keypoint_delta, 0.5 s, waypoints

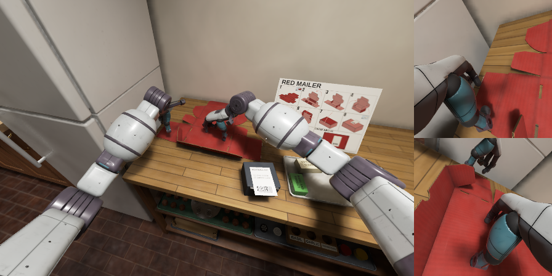R 38 571 616, 0 100 1, -82 -1 57, 61, tips 20 0 153, 20 109 154, 9 54 92. L -217 556 656, 3 100 -3, 44 -4 -90, 35, tips 22 -20 139, 23 -96 141, 8 -54 93. Base. Head -2 44. Camera 592, 0 70 72, 100 0 0

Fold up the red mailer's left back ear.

R499522501489499505513501488t501505500i501501501m500500499 L516485525479505519517495521t501500501i500500500m500500499
